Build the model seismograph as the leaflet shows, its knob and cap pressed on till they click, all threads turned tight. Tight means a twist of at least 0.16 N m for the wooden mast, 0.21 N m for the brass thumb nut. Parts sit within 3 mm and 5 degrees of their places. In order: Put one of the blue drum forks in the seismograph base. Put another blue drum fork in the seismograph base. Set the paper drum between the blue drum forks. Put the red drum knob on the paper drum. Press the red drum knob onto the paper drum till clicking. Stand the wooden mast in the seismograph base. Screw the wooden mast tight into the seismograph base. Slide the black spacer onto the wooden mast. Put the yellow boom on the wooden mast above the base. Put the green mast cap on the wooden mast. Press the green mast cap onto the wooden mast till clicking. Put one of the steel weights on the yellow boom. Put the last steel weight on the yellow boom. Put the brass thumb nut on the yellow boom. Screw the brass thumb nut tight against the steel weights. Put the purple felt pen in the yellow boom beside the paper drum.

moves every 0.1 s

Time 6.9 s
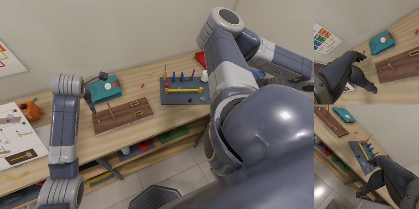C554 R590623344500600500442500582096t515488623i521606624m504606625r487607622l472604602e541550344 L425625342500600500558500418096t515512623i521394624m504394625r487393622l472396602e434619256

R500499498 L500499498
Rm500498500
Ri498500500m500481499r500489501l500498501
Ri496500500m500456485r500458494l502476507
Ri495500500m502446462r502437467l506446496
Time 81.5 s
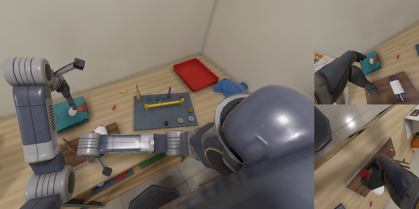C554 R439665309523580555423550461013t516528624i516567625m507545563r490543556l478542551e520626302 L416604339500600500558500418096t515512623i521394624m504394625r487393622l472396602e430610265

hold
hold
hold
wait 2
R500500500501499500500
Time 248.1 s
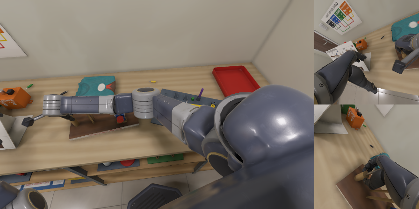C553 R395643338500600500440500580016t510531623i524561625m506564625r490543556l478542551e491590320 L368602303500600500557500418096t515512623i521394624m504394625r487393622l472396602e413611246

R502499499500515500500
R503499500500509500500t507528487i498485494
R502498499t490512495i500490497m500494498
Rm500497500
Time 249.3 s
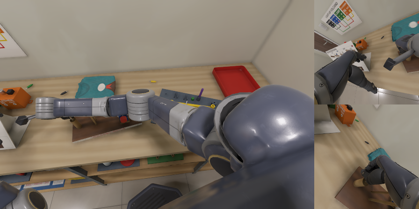C553 R395642338500600500452500588000t529552618i519552624m504545620r490543556l478542551e488589318 L368602303500600500557500418096t515512623i521394624m504394625r487393622l472396602e413611246

Rt494509494i500489496m501497499r500501499l500500499
Rt494502497i502493498m501500500r499500500l500500501
Rt494485503i503505502m501513504r500500503l501498504
Rt492471504i503521503m501525505r500497509l501497507
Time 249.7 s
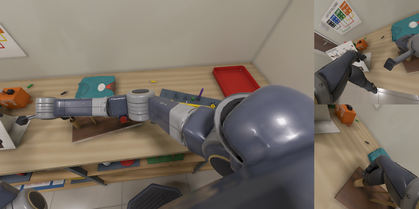C553 R395642338500600500452500588000t527548617i518551624m504547621r490543556l478541552e488589318 L368602303500600500557500418096t515512623i521394624m504394625r487393622l472396602e413611246

Rt492469505i503525503m502524504r500498506l501498507
Rt493477503i502517501m502516502
Rt491482504i502506500r500500502
Rt490488502i502501499m500503500l500500502
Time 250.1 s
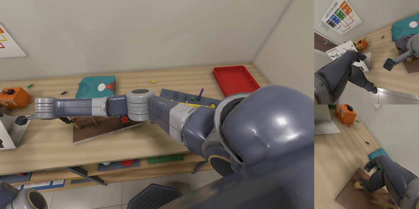C553 R394645339500600500452500588038t521521622i522575627m507572625r490541563l479539558e487591319 L368604304500600500557500418096t515512623i521394624m504394625r487393622l472396602e413613247

Rt490493502r500500502
Rt490496501i501500499
Rt490499501i500499499r500499501
R503500502t491502500r500499501
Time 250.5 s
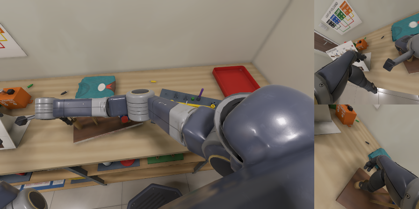C553 R394642338500600500452500588044t517515625i523574626m506573625r490541565l478539560e488589318 L368602304500600500557500418096t515512623i521394624m504394625r487393622l472396602e413611246

Rt491503500
Rt491505500i501500500
Rt492505500
Rt493505499
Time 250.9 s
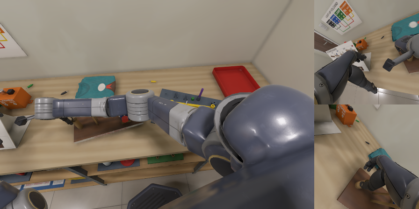C554 R396646335500600500452500588041t514517626i524574626m506573625r490540566l478539560e489592315 L370605301500600500557500418096t515512623i521394624m504394625r487393622l472396602e414614244

R503498502t494505499
R501494501t494505499
R500485501
R501476501t496504499
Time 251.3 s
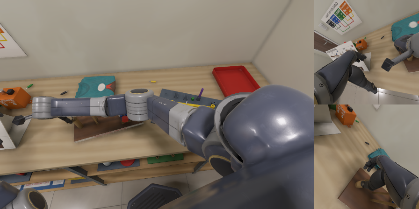C553 R394639338500600500452500588038t510521625i524574626m506573625r490540566l478539560e487588318 L368602304500600500557500418096t515512623i521394624m504394625r487393622l472396602e413611246

R502468501t499502499
R501464500t505499500
R501465499t506498500
R501469499t505498500
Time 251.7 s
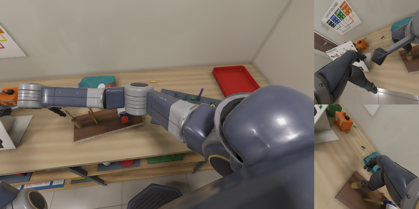C553 R394625338500600500452500588037t513522625i524574626m506573625r490540566l478539560e486583320 L368602303500600500557500418096t515512623i521394624m504394625r487393622l472396602e413611246

R501480500
R501492499
hold
hold
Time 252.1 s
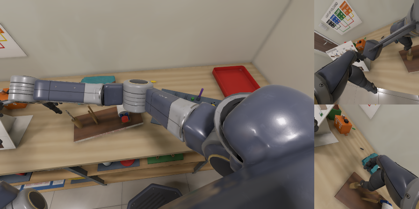C553 R394620338500600500452500588038t515521624i524574626m506573625r490540566l478539560e485581320 L368602303500600500557500418096t515512623i521394624m504394625r487393622l472396602e413611246

R502493500e499494502
R502488500e499492503
R501491500
hold
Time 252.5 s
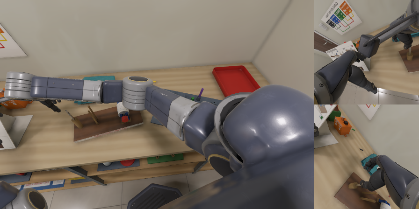C553 R394617338500600500452500588038t515521624i524574626m506573625r490540566l478539560e485579321 L368602303500600500557500418096t515512623i521394624m504394625r487393622l472396602e413611246

hold
hold
R503499501
R506500503500499499500
R510502507500497497500
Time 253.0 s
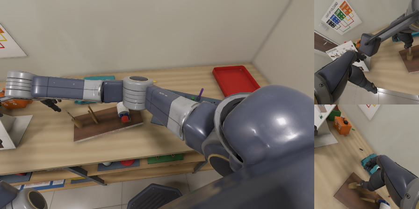C553 R394617339501600500451500587038t515521624i524574626m506573625r490540566l478539560e486579322 L368601303500600500557500418096t515512623i521394624m504394625r487393622l472396602e413610246

R514503512501495495500
R518503515501494493500e511495511
R523504518500492492500e514495514
R527505521500490490500e516497514
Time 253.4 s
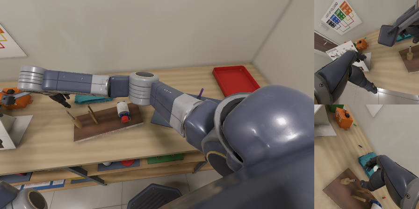C553 R402619345511599502443505582038t515521624i524574626m506573625r490540566l478539560e491578327 L368602303500600500557500418096t515512623i521394624m504394625r487393622l472396602e413611246

R532507524500489489500e519498515
R537507525499488488500e522498516
R542508526498486487500e526497517
R547509526497484486500e530497517
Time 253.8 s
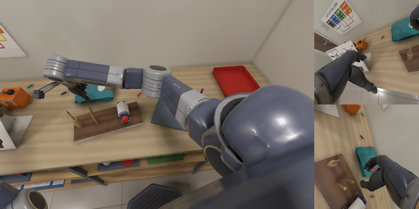C553 R421620354528596504430518569038t515521624i524574626m506573625r490540566l478539560e503574332 L371599301500600500558500418096t515512623i521394624m504394625r487393622l472396602e416608243

R552510526497483486500e533497517
R556510524496481485500e536498515
R559511522494480485500e538496513
R562512519492479486500e540496511
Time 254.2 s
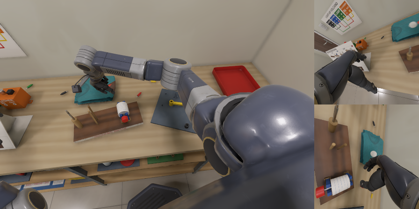C553 R443627368547588509420538546038t515521624i524574626m506573625r490540566l478539560e518576341 L368602303500600500557500418096t515512623i521394624m504394625r487393622l472396602e413610246

R565512516491478487500e543495509
R566512512490477489500e544496506
R567512507488476490500e545497502
R567513502487476492500e545497499
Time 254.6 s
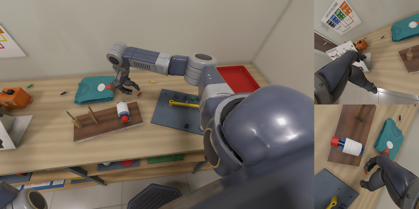C553 R475630371558580516418557508038t515521624i524574626m506573625r490540566l478539560e541571342 L371599301500600500558500418096t515512623i521394624m504394625r487393622l472396602e415608243

R566512497486476494500e545496496
R563511492485476497500e545496492
R560511488485477500500e543496489
R557511484485478502500e541498486
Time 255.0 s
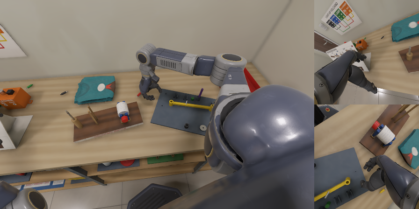C553 R501639371555581519426558467038t515521624i524574626m506573625r490540566l478539560e560573340 L368602303500600500557500418096t515512623i521394624m504394625r487393622l472396602e412610246

R552510480485479504500e539496484
R547509476485480506500e535496483
R542508474486482508500e533497481
R536507472488484510500e530498480
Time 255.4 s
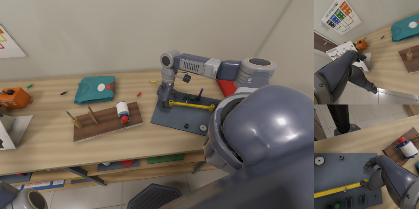C553 R524640359541590515437540434038t515521624i524574626m506573625r490540566l478539560e579568330 L370599301500600500558500418096t515512623i521394624m504394625r487393622l472396602e415608243

R531505472489485512500e528497479
R526504473490487512500e524497480
R521503474491489512500e520499481
R517501475493490512500e517500482
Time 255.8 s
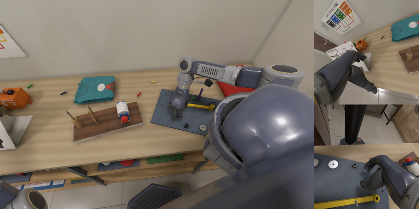C553 R533646349521597507446518418038t515521624i524574626m506573625r490540566l478539560e589570322 L368601304500600500557500418096t515512623i521394624m504394625r487393622l472396602e412610246

R513501478494492511500e515500483
R510500480495494510500e511499487
R508499483496495508500e509498489
R506499487497496506500e507499491
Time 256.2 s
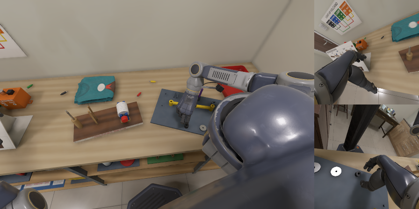C553 R540643338505600502454504411038t515521624i524574626m506573625r490540566l478539560e597567313 L370599301500600500558500418096t515512623i521394624m504394625r487393622l472396602e415607244

R503499491498498505500e504501494
R501500494499499503500e502500497
hold
R500499499
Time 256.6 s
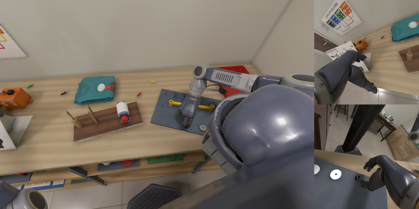C553 R540643336500600500456500410038t515521624i524574626m506573625r490540566l478539560e599567311 L370599301500600500558500418096t515512623i521394624m504394625r487393622l472396602e415608244

hold
hold
hold
hold
hold
R499500498
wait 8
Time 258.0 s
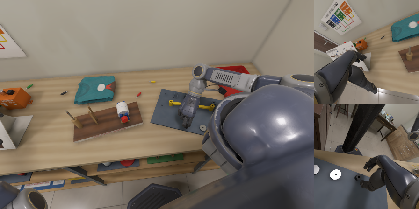C553 R540643336500600500456500410038t515521624i524574626m506573625r490540566l478539560e599567311 L370599301500600500558500418096t515512623i521394624m504394625r487393622l472396602e415608243

R500505498
R500512498
R500517499
R500520499
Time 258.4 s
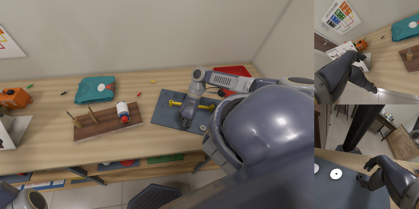C553 R540648336500600500456500410038t515521624i524574626m506573625r490540566l478539560e598570312 L370599301500600500558500418096t515512623i521394624m504394625r487393622l472396602e415608244

R500519499
R500517499e496507503
R500512499
R500507499
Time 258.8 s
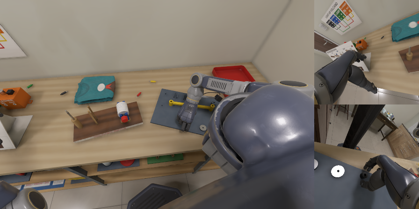C553 R538659337500600500455500410038t515521624i524574626m506573625r490540566l478539560e594576314 L368601304500600500557500418096t515512623i521394624m504394625r487393622l472396602e412610246

R500503498
hold
hold
hold
Rt500505500i500494500m500495500
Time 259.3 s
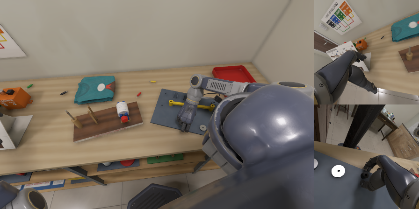C553 R538660337500600500455500410038t515521624i524574626m506573625r490540566l478539560e594577313 L368601304500600500557500418096t515512623i521394624m504394625r487393622l472396602e412610246

hold
Rt500505500i500494500m500495500
Rt500504500i500494500m500495500
R500500499t500504500i500494500m500495500
